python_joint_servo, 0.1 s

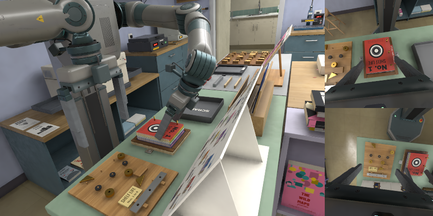R joints 91 66 -90 120 91 -90 53, 503 -370 186, 0 0 -100, 0 100 0, 128. L joints 85 -7 -110 58 -56 83 -118, 528 -133 61, -50 -3 -87, -5 100 0, 116. Torso joints 784. Camera 891 -651 431, -53 73 -42, 83 54 -11
right.servo_j([1.594, 1.159, -1.575, 2.091, 1.584, -1.579, 0.932])
right.gripper.move(0.128)
left.servo_j([1.490, -0.129, -1.922, 1.016, -0.972, 1.457, -2.061])
left.gripper.move(0.116)
torso.move(0.784)

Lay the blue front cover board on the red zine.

left.servo_j([1.511, -0.122, -1.911, 1.033, -0.963, 1.468, -2.050])
